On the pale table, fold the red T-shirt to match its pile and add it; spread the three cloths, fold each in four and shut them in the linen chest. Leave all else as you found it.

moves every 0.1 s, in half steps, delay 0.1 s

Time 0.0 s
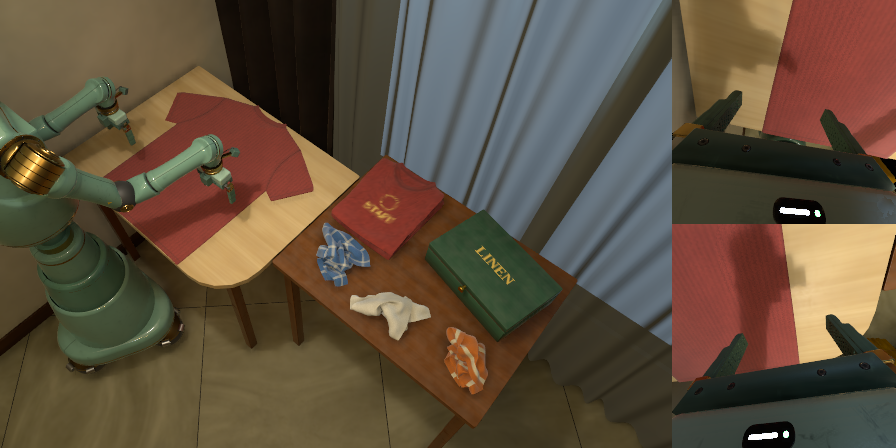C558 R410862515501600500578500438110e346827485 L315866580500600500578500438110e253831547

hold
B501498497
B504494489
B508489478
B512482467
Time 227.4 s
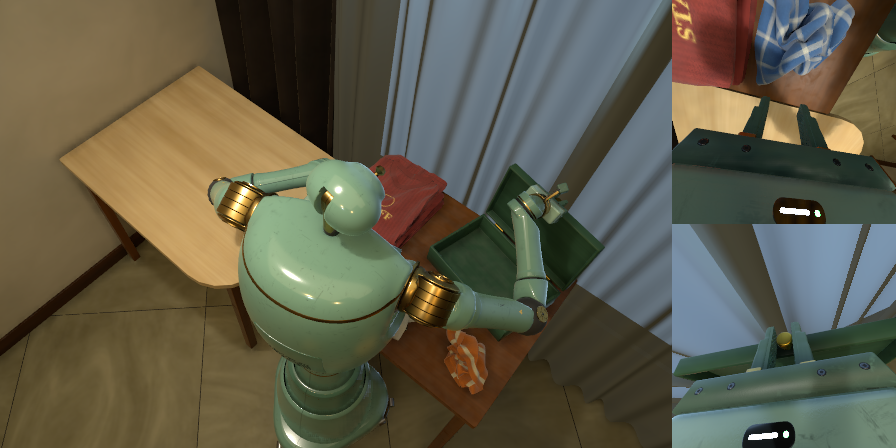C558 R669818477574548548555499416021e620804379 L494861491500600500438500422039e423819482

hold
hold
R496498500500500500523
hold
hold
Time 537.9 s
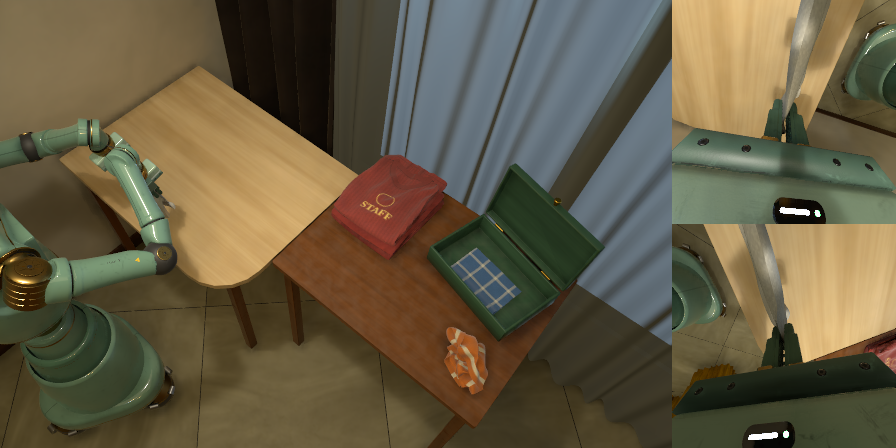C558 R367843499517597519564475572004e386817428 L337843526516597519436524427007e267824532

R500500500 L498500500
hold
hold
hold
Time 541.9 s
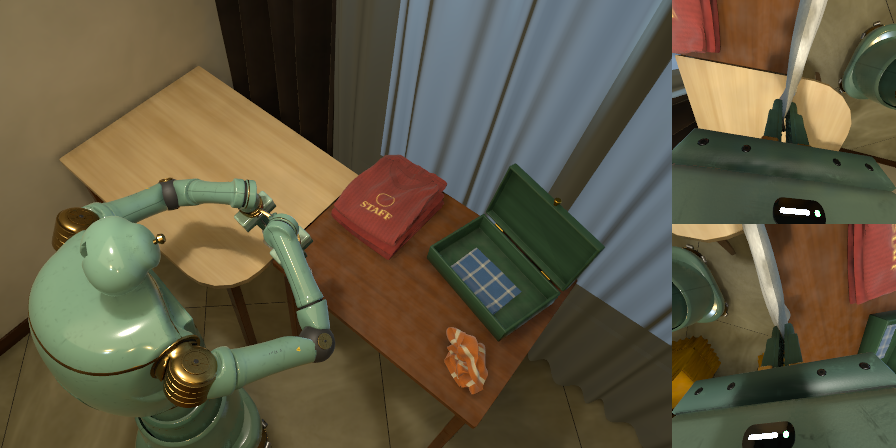C558 R483842437518597516572476565004e497816364 L457843467517597516428523434007e389823481

B511470496
B508478497
B505485498
B502493499
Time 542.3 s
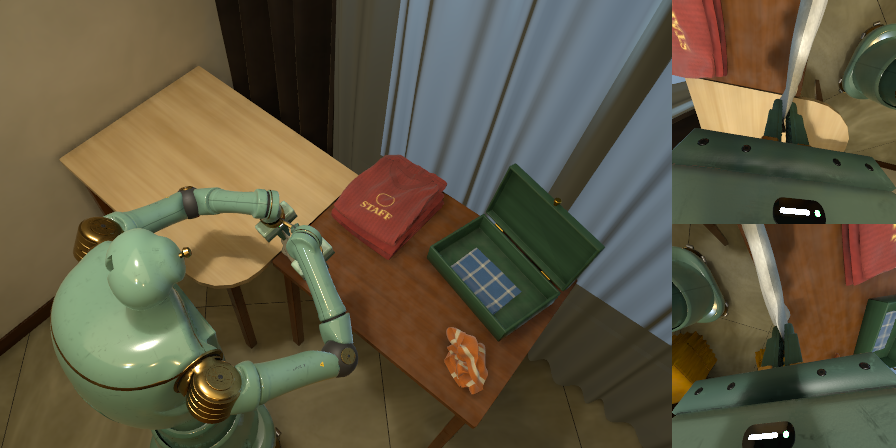C558 R495842430518597516573476564004e505816358 L468843461517597516427523435007e399823476

hold
B502499499
B504498499
B505497499
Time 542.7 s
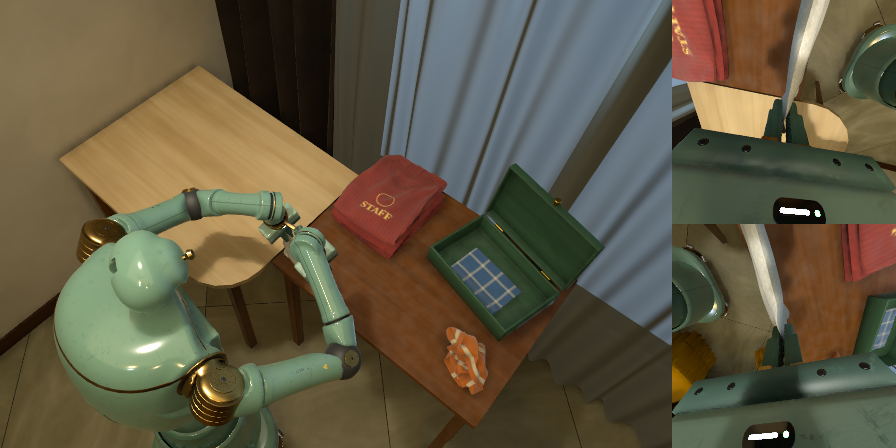C558 R496842429518597516573476564004e507816357 L470842460518597516427524435007e401823475

B506496499
B508495499
B510494498
B511493497
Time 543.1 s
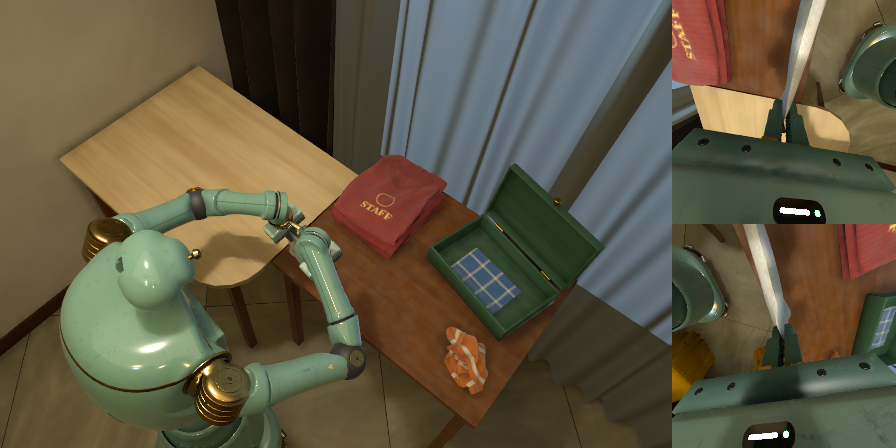C558 R500842429518597516573476564004e511816357 L473842460518597516427523436007e405823476

B512492497
B514491498
B516490497
B517489497
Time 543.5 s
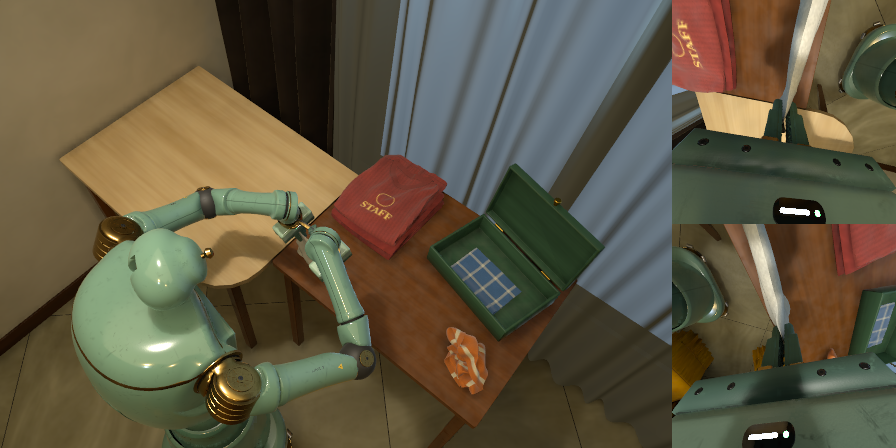C558 R507842430518597516574476563004e519816357 L481842460518597515427524436007e414823477

B518488497
B519487496
B520487496
B521486496
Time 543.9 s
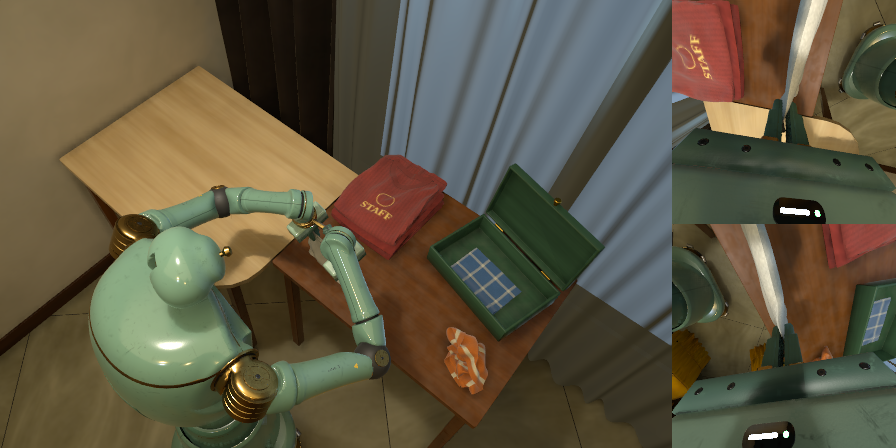C558 R516842430519597515574476562004e526816357 L491842460518597515426523437007e422823478

B522485495
B524485495
B525484495
B525484495
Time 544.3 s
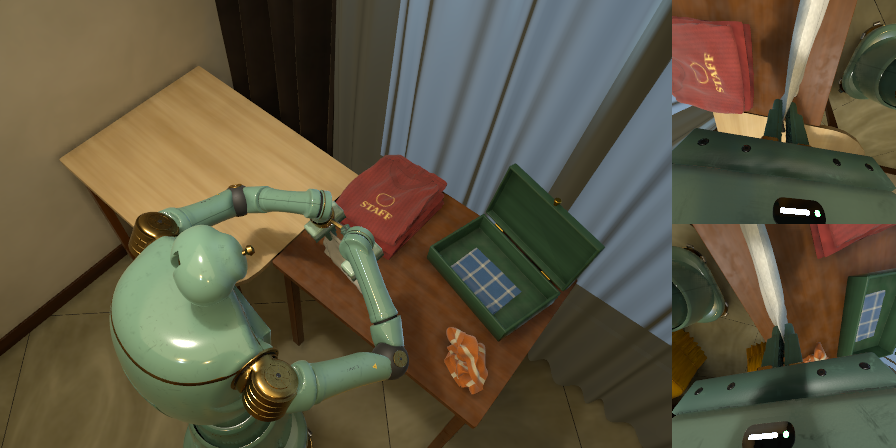C558 R530842429519597515575476561004e540816357 L505842461518597515425523438007e439823479

B525483495
B526483495
B527482495
B527482494
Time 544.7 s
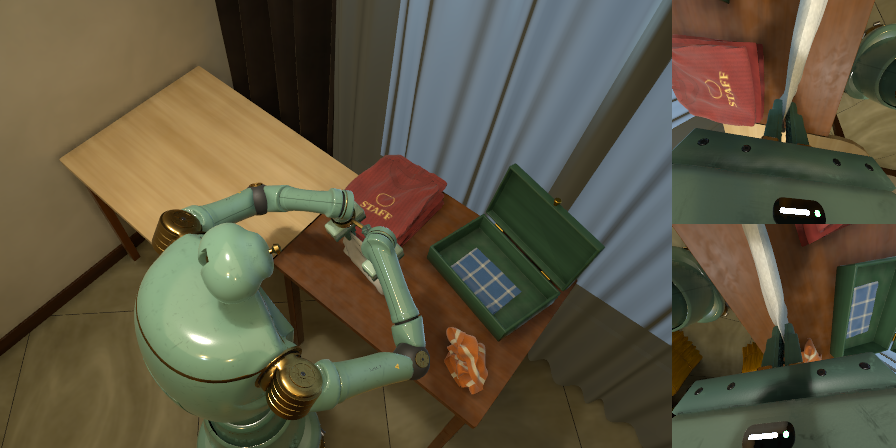C558 R543842429519597515576476560004e550816356 L518842461518597515424523439007e450823480

B527482494
B528482495
B528482495
B528482494
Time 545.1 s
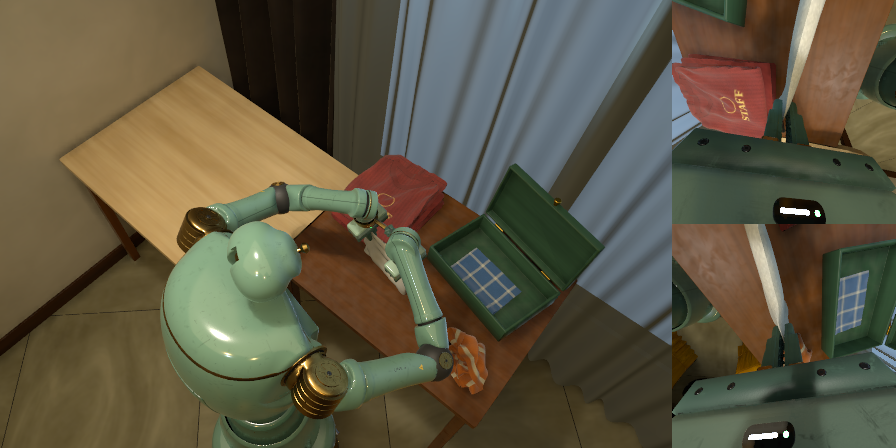C558 R558842429519597515577476559004e564816356 L533842461518597514423523440007e466823481

B528482494
B527482495
B527482495
B527482495
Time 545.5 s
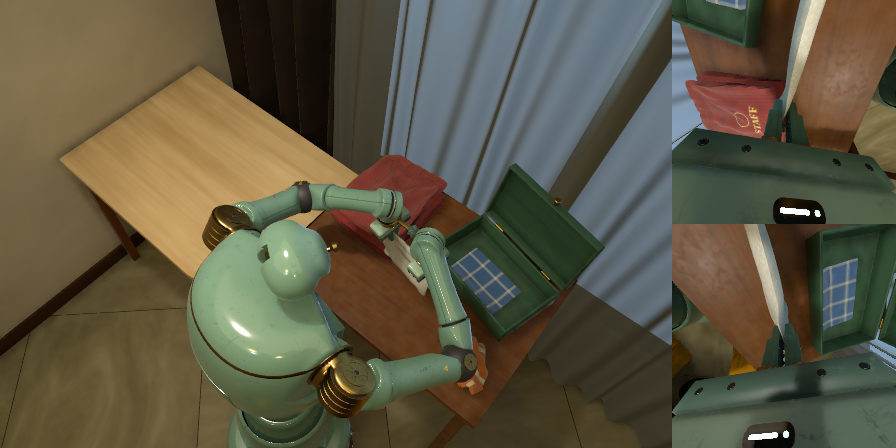C558 R575842428519597514578476558004e582816354 L551843460519597514422523442007e486823482

B526483495
B526483494
B526483494
B525484495
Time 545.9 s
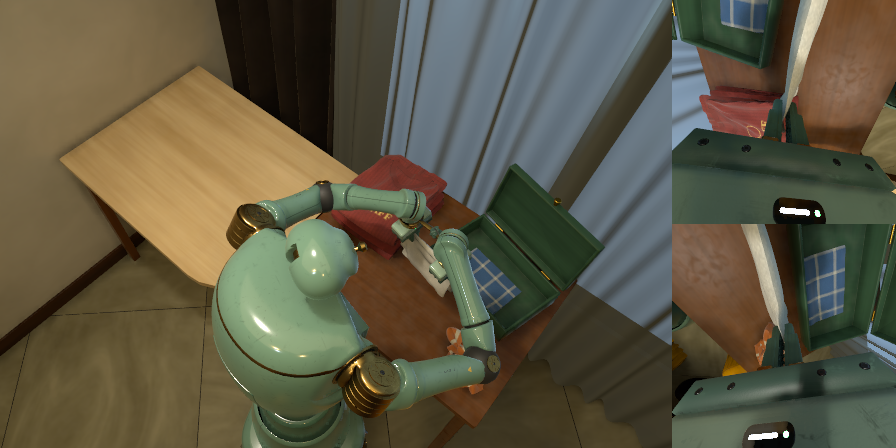C558 R590842427520597514579476556004e595816353 L566842459519597514421523443007e501823482

B524485496
B523485496
B522485495
B521486495
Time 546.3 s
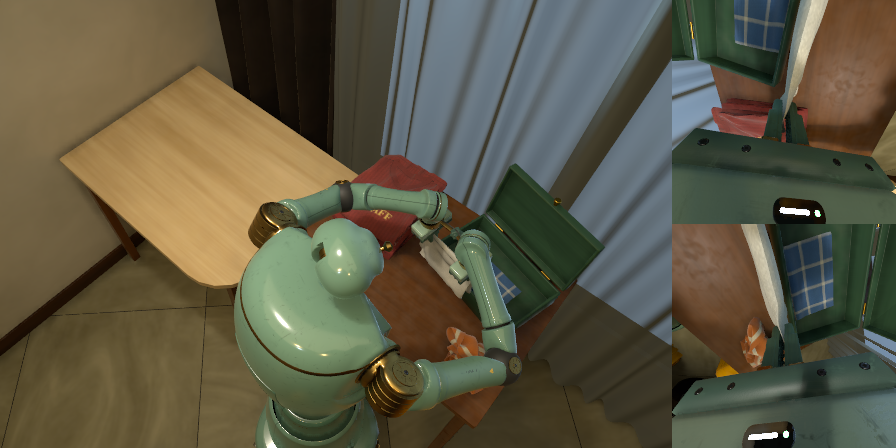C558 R601842426520597514580476555004e604816352 L578843459519597514420523444007e512823482

B520487496
B519487497
B518488497
B517489496
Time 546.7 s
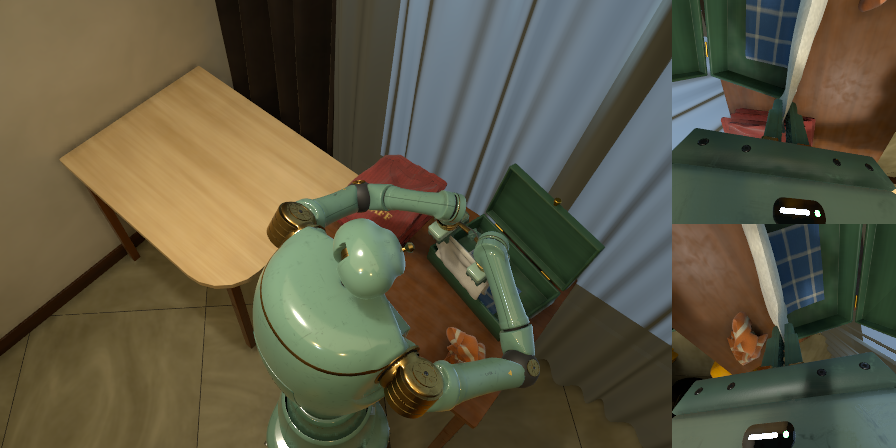C558 R612842425520597513580476554004e614816351 L590843458519597513420523445007e523823482

B515490497
B514491497
B513492497
B511493498
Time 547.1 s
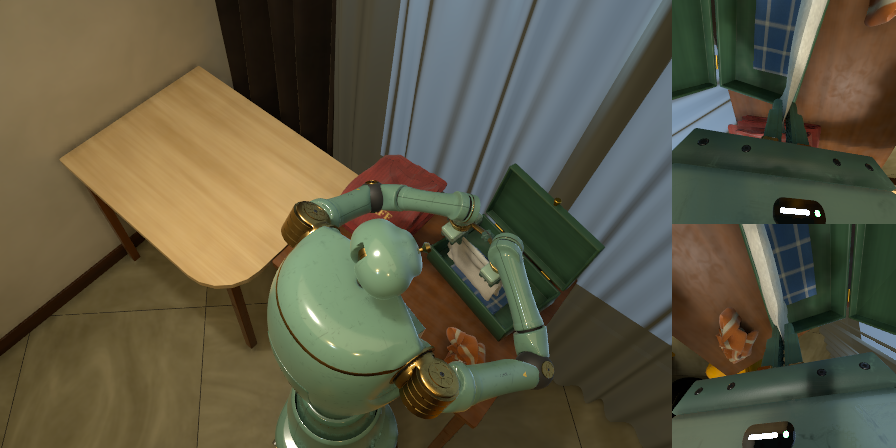C558 R621842423520597513581476554004e622816350 L599843457519597513419523446007e533823482

B509494499
B508495498
B506496498
B505497499
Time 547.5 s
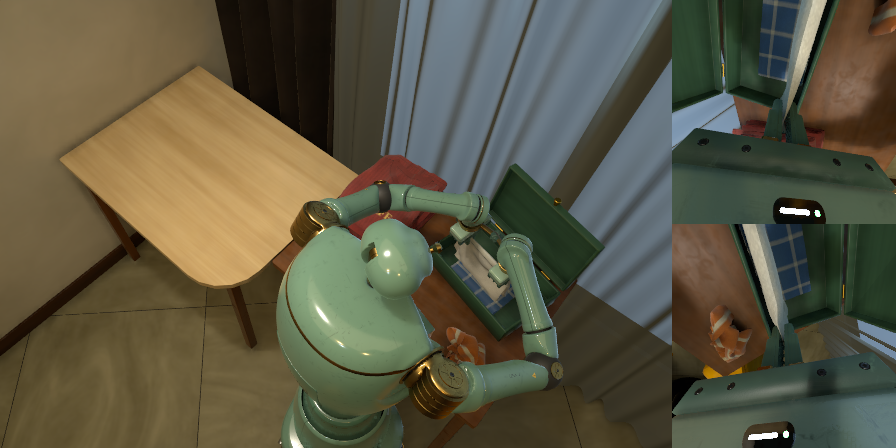C558 R627842423520597513581476553004e627816349 L605842457519597513419523446007e539823482

hold
B501499500
hold
hold
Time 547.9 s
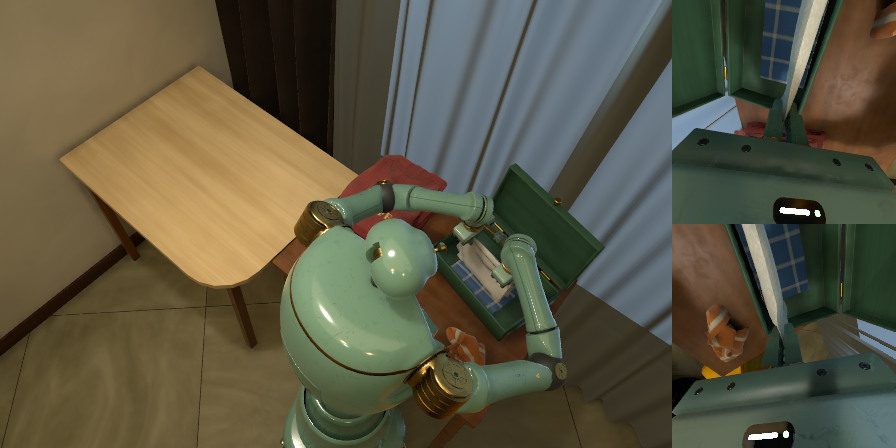C558 R628842423520597513581476553004e628816349 L606843457519597513419523447007e540823482

hold
hold
hold
hold
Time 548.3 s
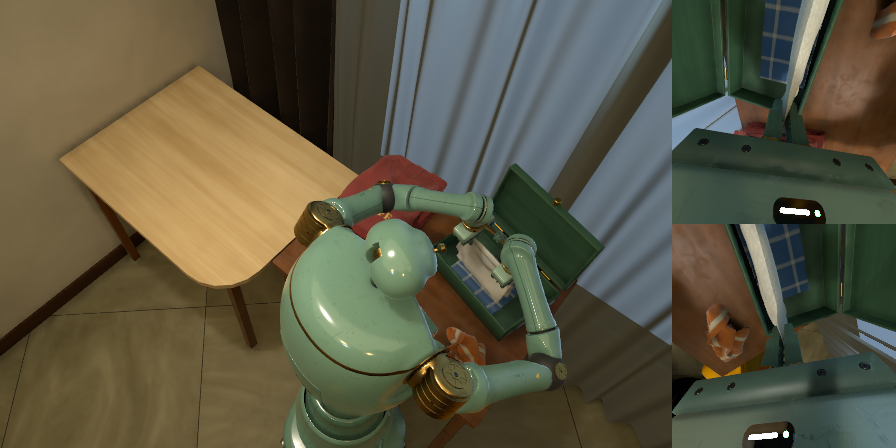C558 R628842423520597513581476553004e628816349 L606843456519597513419523447007e540823482

R510500510 L510500510e502498500
R525504523500500498500 L525502521e506496498
R542508538502500498500 L542506534502500498500e510496494
R554510546504500498500 L552510544502500496500e514494491
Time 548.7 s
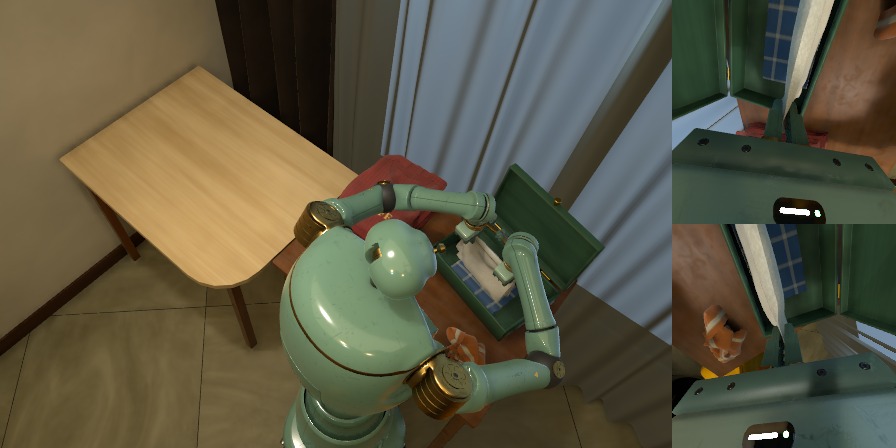C558 R630843425520597513581476553004e627816351 L609843459519597513419523447007e541822482

R558514545504500496500 L556512545502500496500e516492489
R554516544 L554514544502502494500e517498483
R550516542504500494500 L552516540504502494500
R548518538 L548520536
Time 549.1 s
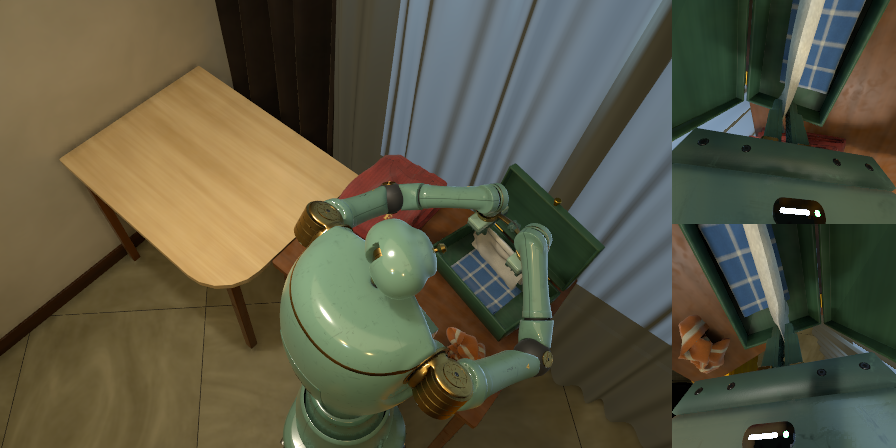C558 R642846435521597514581475553004e623819360 L620846468521597514419526447007e544821479

R548522534504500496500 L548522532502500496500
R550524532504500496500 L547528530502500494500e521498475
R545528528 L545532528
R539530524502500496500 L539536524504500496500
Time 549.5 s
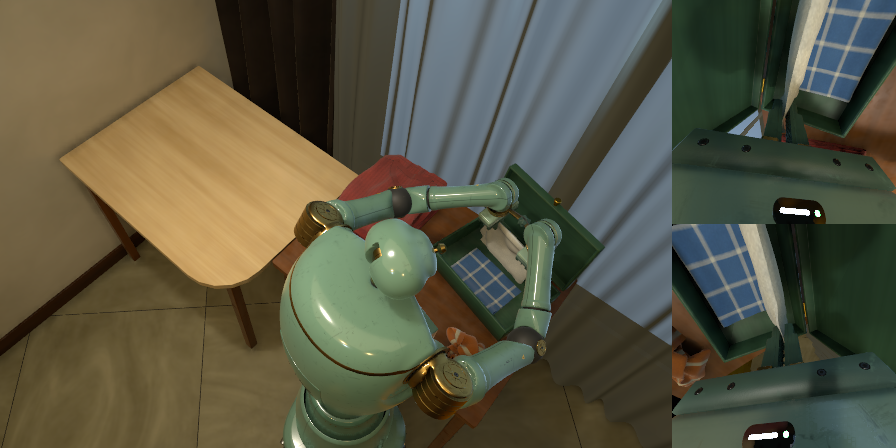C558 R653851442523596515580472553004e620818367 L631851476523596515420528447007e549820474

R533530520504500496500 L533536520504500496500
R527528517504500496500 L527534515
R519528513 L518534509502500496500
R512528509 L512534507
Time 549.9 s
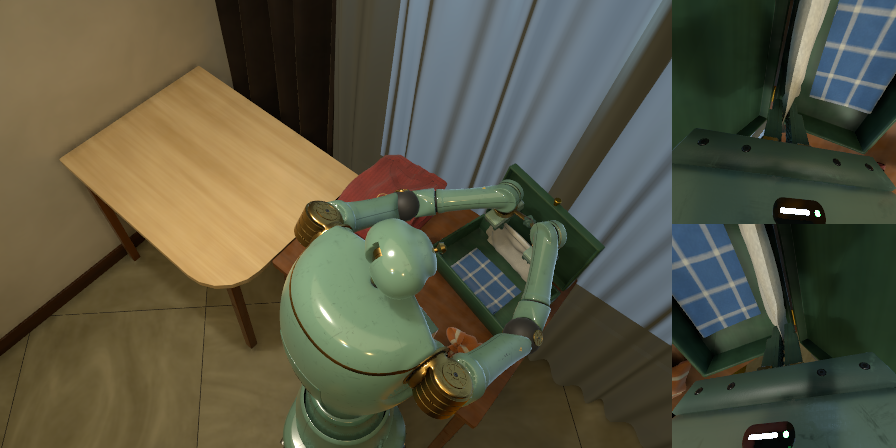C558 R661858447525595517580470552004e618815372 L639860481525595517420530448007e553817470

R510528508 L508534506
R508526506 L508532504
R506526504 L508532502
R504528502 L504530502
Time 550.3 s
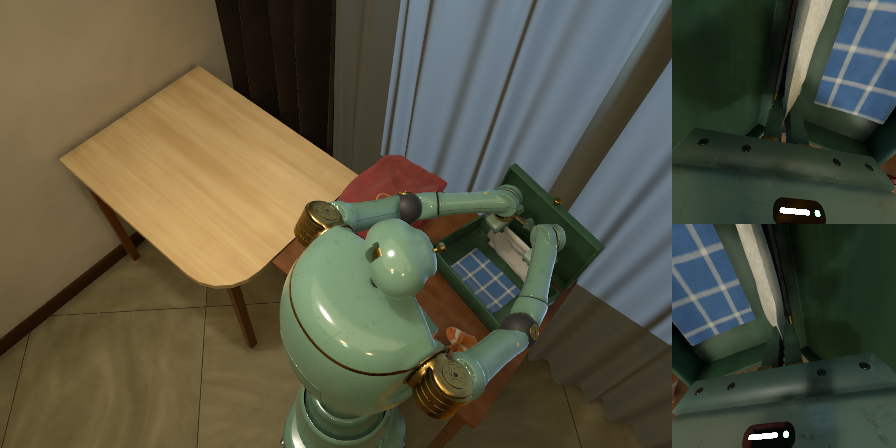C558 R663864449526595517580469552004e616815374 L641867482526595517420531448007e554817468

R502522502 L502522502
R500514500 L500516500
hold
hold
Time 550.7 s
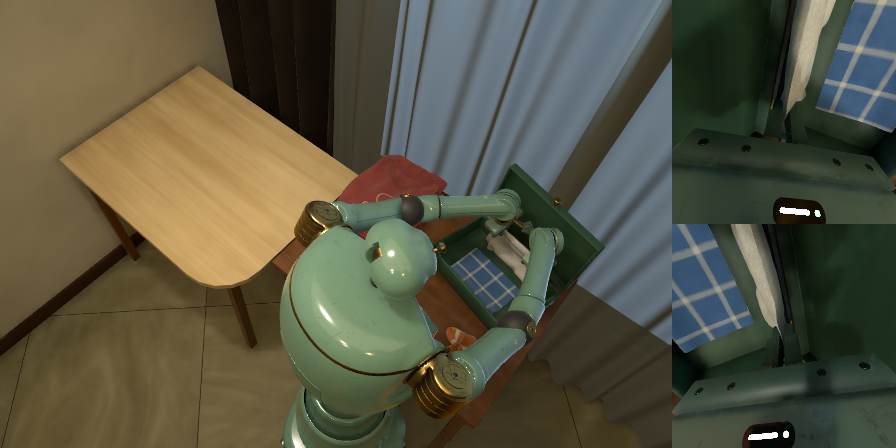C558 R664869449526595517579469552004e615815376 L642872482526595517420531448007e555818466

hold
hold
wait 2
R496502498 L498502498
R494506496498500502500 L494506496498500502500
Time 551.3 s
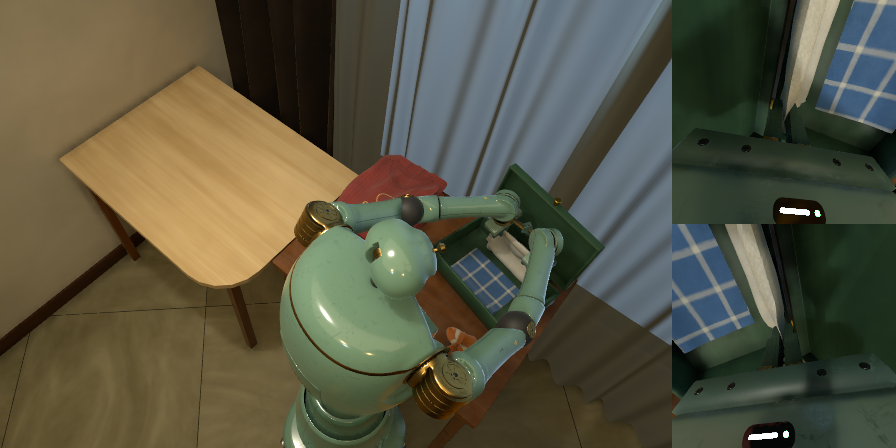C558 R664869449526595517579469552004e615816376 L641872482526595517420531448007e555818466

R488504493 L488504493496500504500
R479502487498502504500 L481502487
R473500479498502504500 L473500483498500502500
R467498476498500504500 L465500478498500504500
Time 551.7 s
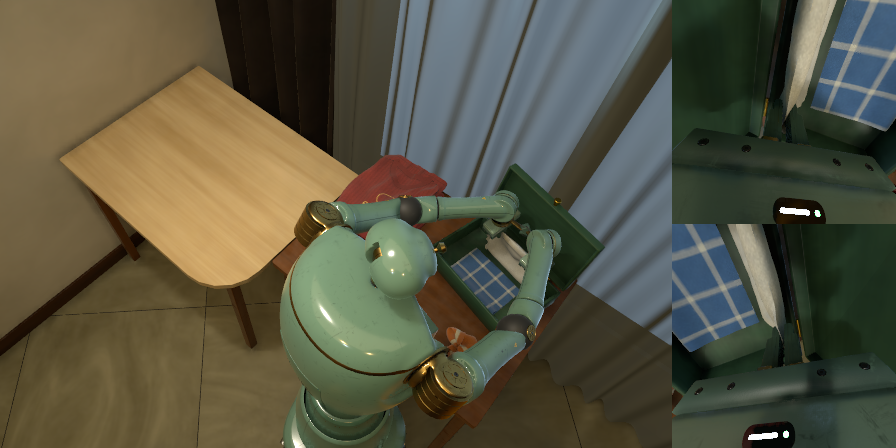C558 R661870448524596516580471552004e615818374 L639873481524596516420529448007e554820467

R463502476496500504500 L463502476498500504500
R461508474494500506500 L463508476496500506500
R461512476494500508500 L463512476494500508500
R461516474496500508500 L463516476494500508500
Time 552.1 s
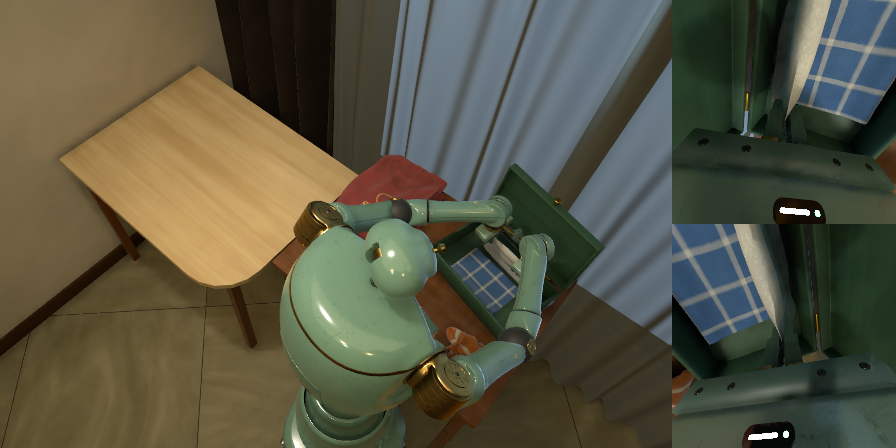C558 R653871442522597514581474553004e616824367 L632874476522597514419526447007e548826469

R461522474494500508500 L463520476494500508500
R463526474494500508500 L463524476494500508500
R463530476494500508500 L465528478494500508500
R465534478494500510500 L469530479494500508500
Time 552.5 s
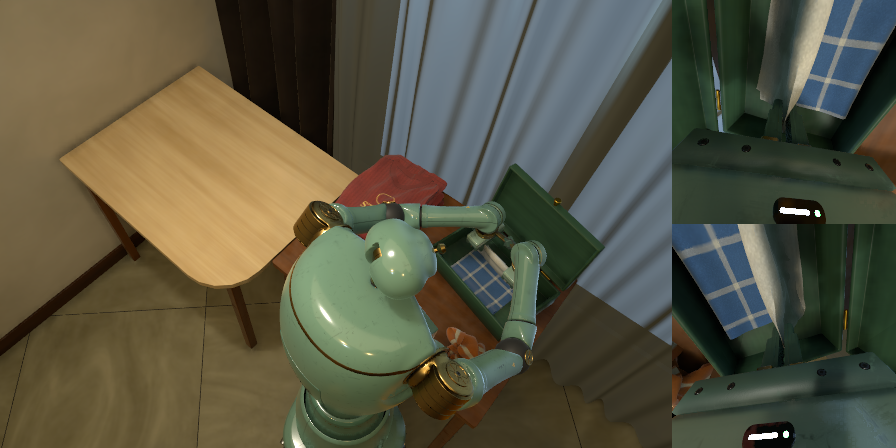C558 R644877436516598510582481554004e614831361 L623879470515598510418518446007e542833469

R469536479494502508500 L471532481494500508500
R471540481494502508500 L473534483494500508500
R475542483494500508500 L477534485494500508500
R479540487494500508500 L481532487494500508500
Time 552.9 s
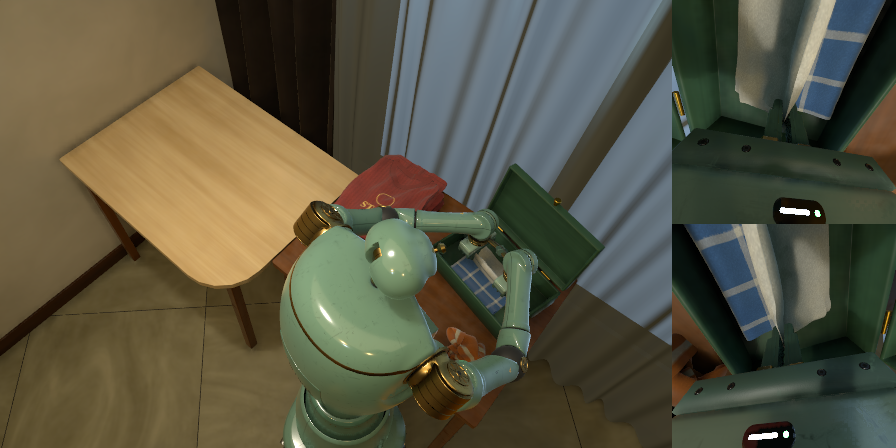C558 R638884433510599507583488554004e612834360 L618886467510599506417512446007e540836469

R483534489494500508500 L485528489494500508500
R488528493494500508500 L488524493496500508500
R492518496 L492516496
R496512498498500502500 L496508498498500502500
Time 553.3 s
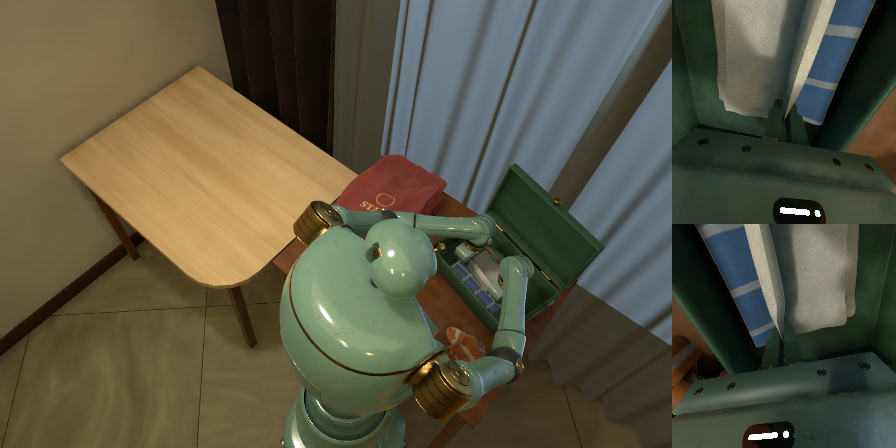C558 R635892430504600503584495554004e610836360 L614892465504600502416505445007e540837467

R498504498 L498502498
hold
hold
hold
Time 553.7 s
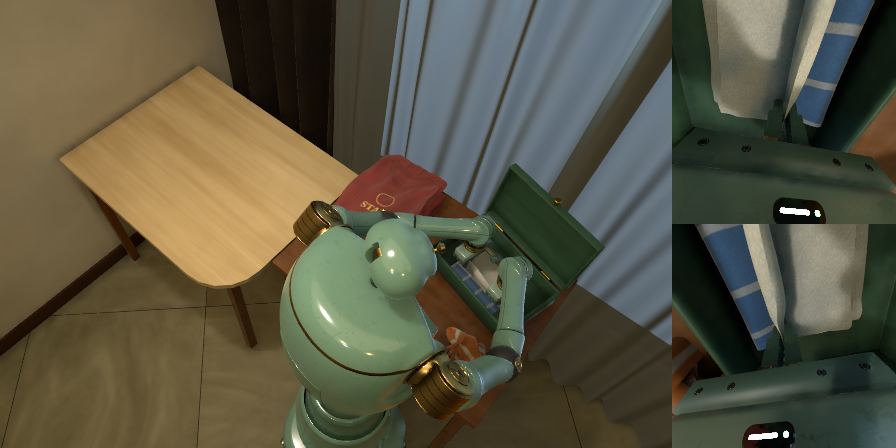C558 R634893430503600502584496554004e610836360 L614894464503600502416503445007e540837466

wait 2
R498500498500500502510 L498498500500500500506
R496498496500500502508 L496498498
R494496494500500500506 L494496496500500500507
R492496494500498500500 L492496494
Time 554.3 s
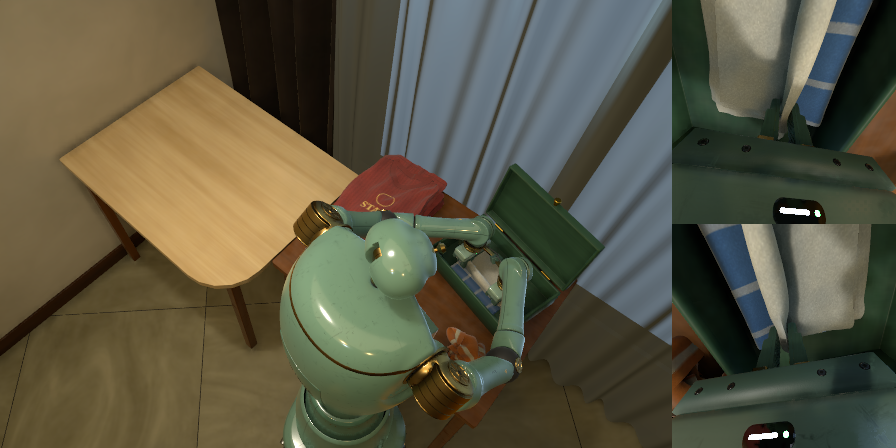C558 R634893429503600502584497554012e610837359 L613893464503600501416503445020e539837467

R488498493500498502500 L488496495
R483498489498500504500 L477496489500500502500
R481494487496500504500 L471494485
R485490489 L477490487
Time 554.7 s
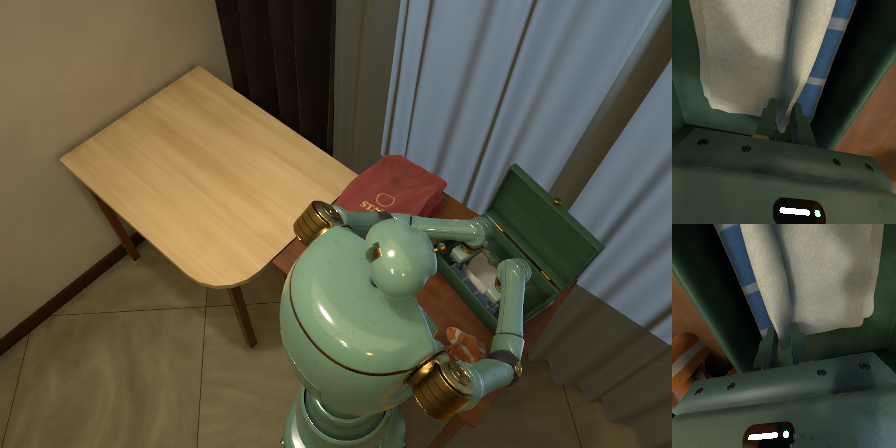C558 R631893427501600501583499555018e610838357 L609892462502600502416503445020e536840468

R492482492498500502500 L486484493498500502503
R496468496500500502503 L494468494
R500454500500500500506 L498454498500500500500
R502446500502500496500 L500446502504500496503
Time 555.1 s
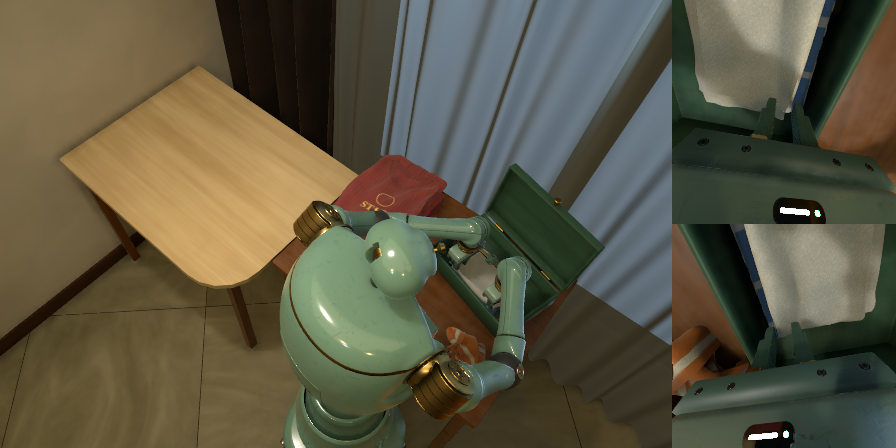C558 R629888426500600501583500555024e610838356 L607887461502600501416502445023e535840469

R504442498504500492504 L500444504504500494506
R506440496506500492500 L502440506504500494500
R510438498506500492500 L504438508506500494500
R510446498504500494500 L504448508504500496500
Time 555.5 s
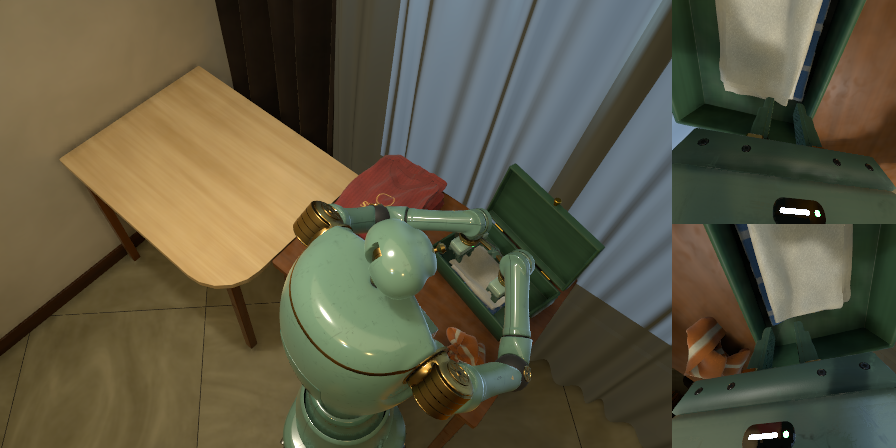C558 R631875426506600504583493555028e614835354 L608875462507600504416508446029e535837472

R506464498502500496500 L502462506502500498500
R502480498 L500480504
hold
hold
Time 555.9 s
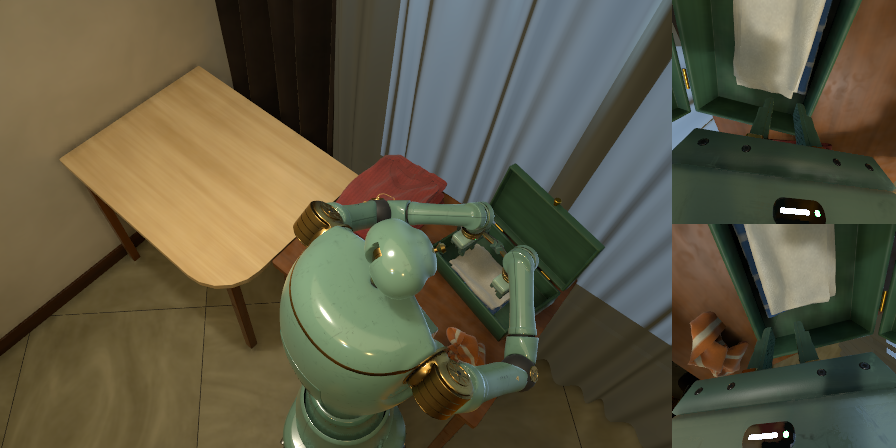C558 R632868426508600505583490555028e617832353 L608868463508599506417510446029e536834475

L500498498
hold
B495497498
B486491495
R498496494502500500500 B477486491
R498496492 B468481488
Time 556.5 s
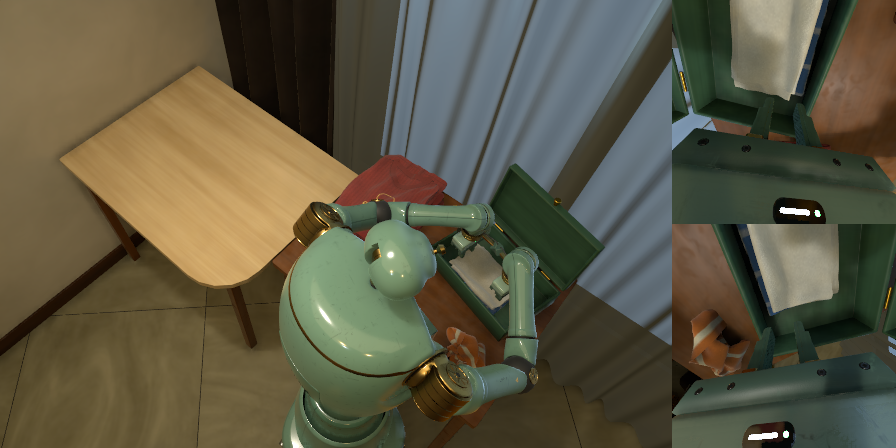C558 R631869423508600505583491554028e616832350 L608869460508600505416510446029e535834472

B461477486
B457474484
B455473483
B454473483
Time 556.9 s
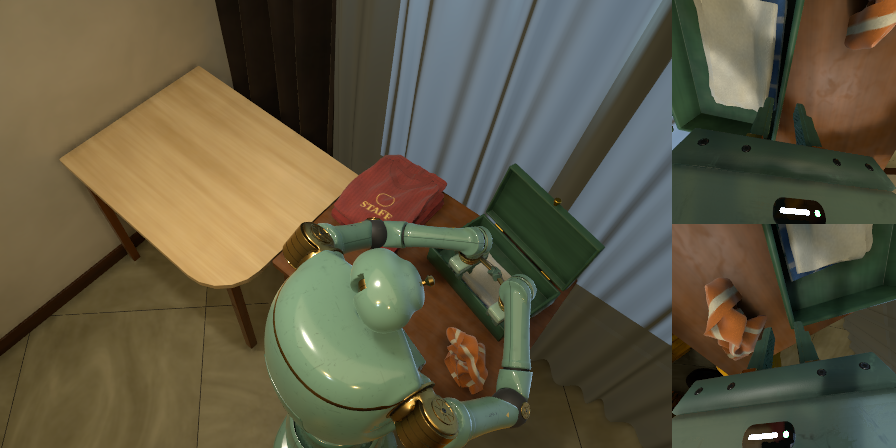C558 R623868397509599505586490550028e603832322 L602868436509599505414510450029e530834449

B456474484
B461477486
B468481488
B477486491
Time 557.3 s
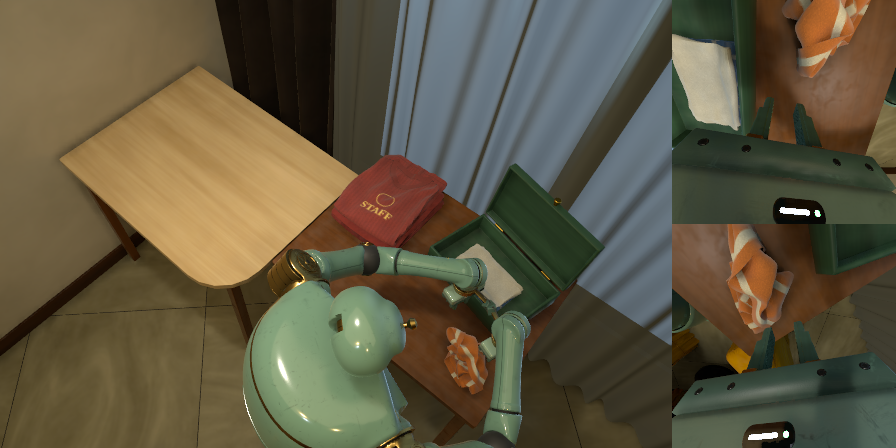C558 R615868373509599505588490546028e592832301 L595868413509599505412510454029e524834431

B486491494
hold
hold
hold
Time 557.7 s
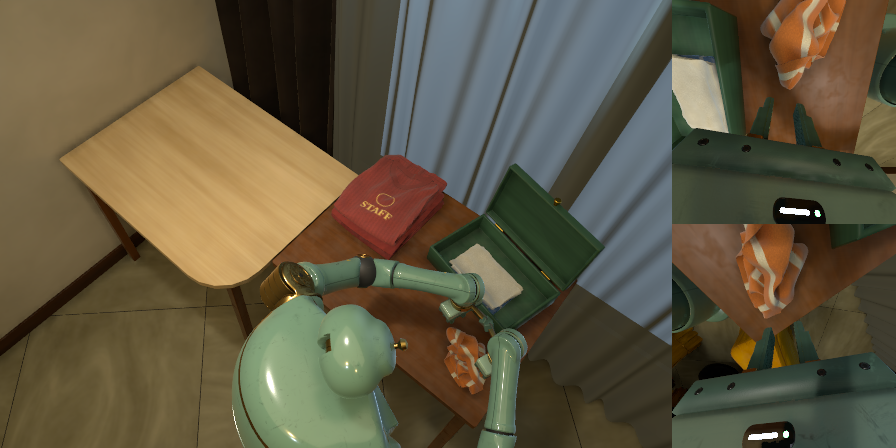C558 R612868366509599505589490545028e590832296 L593868406509599505411510456029e523834427

hold
hold
hold
hold
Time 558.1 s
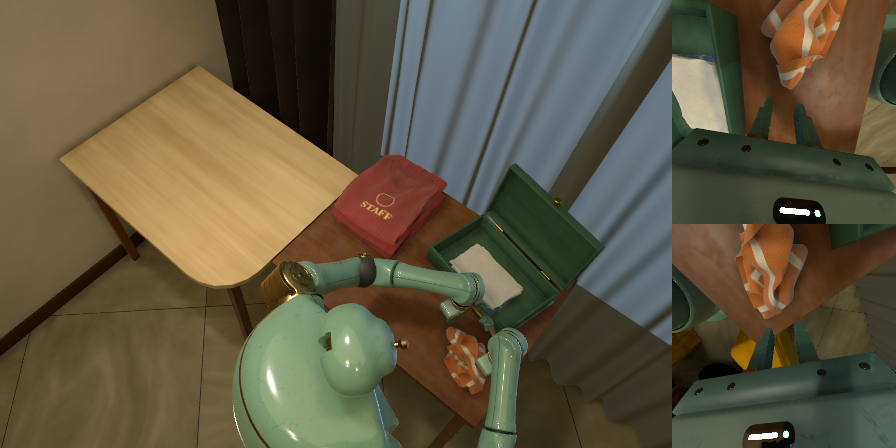C558 R613868367509599505589490545028e590832296 L593868406509599505411510456029e523834427

hold
R496498496 L496498496 B502500500
R490498494 L490498494 B504500500
R488500495 L488500495 B506500500
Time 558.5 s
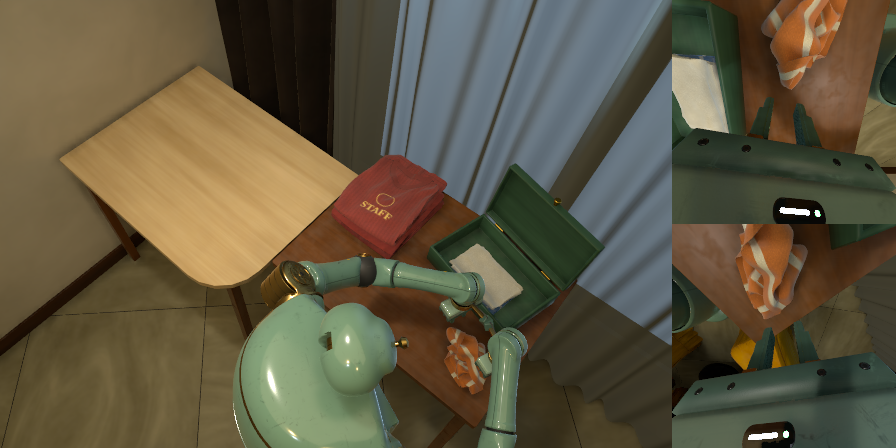C558 R612868367509599505589490545028e590832296 L593868406509599505411510456029e523834427

R484500493 L484500495 B508500500
R481500489 L480500491 B511500500
R479500487 L477500489 B513500500
R477500489 L477500487 B514500500
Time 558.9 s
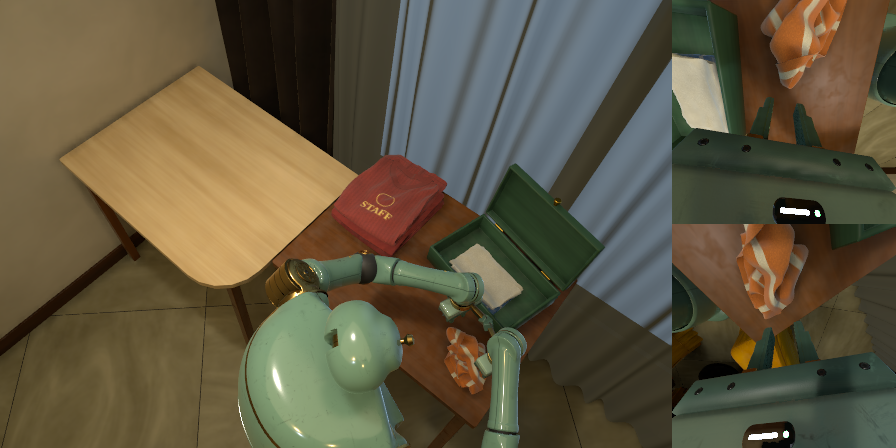C558 R612868367509599505589490545028e594833295 L593868406509599505411510456029e525835431

R473498487 L473500487 B514500500
R471498485 L471500485 B515500500
R471500485 L471498485 B516500500
R473502487 L475500487 B515500500
